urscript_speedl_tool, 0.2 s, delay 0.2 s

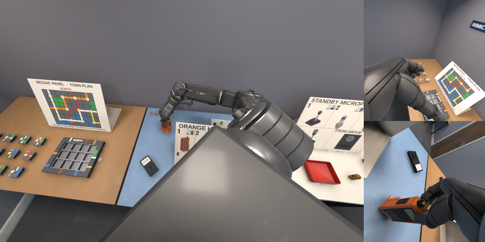R -91 608 410, -29 94 18, -52 0 -85, 16, tips 13 23 104, 20 52 105, 5 51 106, -8 34 48, -18 34 43. L -474 192 -43, 13 60 79, 99 -3 -13, 81, tips 13 10 103, 18 -89 104, 3 -89 105, -11 -90 102, -24 -88 86. Base. Head -45 57. Camera 737, 0 84 54, 100 0 0

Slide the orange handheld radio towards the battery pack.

speedl(in_tool([-0.041, 0.121, 0.023, -0.03, 0.03, -0.12]), a=5) # right
rq_move(250) # right
set_thumb([0.000, 0.000, 0.000]) # right
set_index([0.000, 0.000, 0.000]) # right
set_middle([0.000, 0.000, 0.000]) # right
set_ring([0.000, 0.000, 0.000]) # right
set_little([0.000, 0.000, 0.000]) # right
speedl(in_tool([0.000, 0.000, 0.000, 0.00, 0.00, 0.00]), a=5) # left
rq_move(0) # left
set_thumb([0.000, 0.000, 0.000]) # left
set_index([0.000, 0.000, 0.000]) # left
set_middle([0.000, 0.000, 0.000]) # left
set_ring([0.000, 0.000, 0.000]) # left
set_little([0.000, 0.000, 0.000]) # left
set_base([0.000, 0.000, 0.00])
set_head([0.00, 0.00])
